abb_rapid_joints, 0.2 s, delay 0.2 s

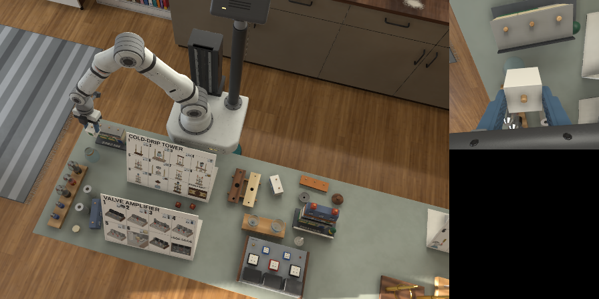R joints 74 25 117 20 34 -85, 231 -449 988, 21 -3 -98, 10 99 0, 44. Torso joints 562. Base. Camera 824 285 2474, -39 -7 -92, -24 97 3
MoveAbsJ [74.3,25.3,117.1,20.2,34.5,-84.9], vmax, fine, tool0;
g_MoveTo 44.2;
Set_torso [561.6];
Set_base [0.0,0.0,0.0];

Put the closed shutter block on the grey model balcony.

MoveAbsJ [79.6,28.2,119.2,21.9,32.1,-98.0], vmax, fine, tool0;
g_MoveTo 34.3;
Set_base [-0.1,0.0,0.0];
